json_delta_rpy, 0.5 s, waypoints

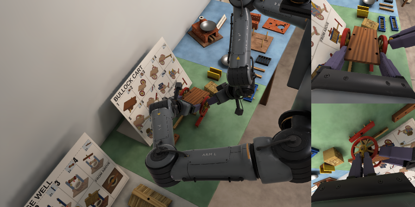R 405 -102 135, 63 3 -78, 31 91 28, 9. L 492 -52 129, -4 -75 -66, -100 6 0, 84. Base. Camera 76 681 1234, 39 -48 -79, -85 -51 -12

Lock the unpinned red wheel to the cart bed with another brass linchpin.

{"right": {"position": {"x": 0.2, "y": 1.4, "z": -8.1}, "rotation": {"roll": -0.1, "pitch": 0.1, "yaw": 0.0}, "grip": 0.00}, "left": {"position": {"x": 0.0, "y": 0.1, "z": 0.7}, "rotation": {"roll": -0.2, "pitch": 0.0, "yaw": 0.0}, "grip": 0.78}, "base": {"forward": -0.2, "left": -0.1, "turn_left": 0.0}}
